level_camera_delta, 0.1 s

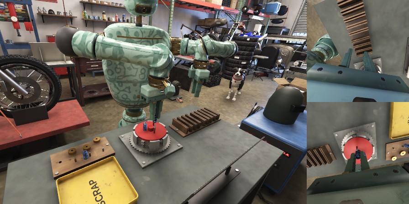R 25 293 494, -1 100 0, -81 -1 -59, 15. L 217 263 679, 0 100 1, 10 1 -99, 34. Base. Camera 1304, 3 43 90, 100 -6 0

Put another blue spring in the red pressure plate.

R503505501500500499485 L499500500 B500500500
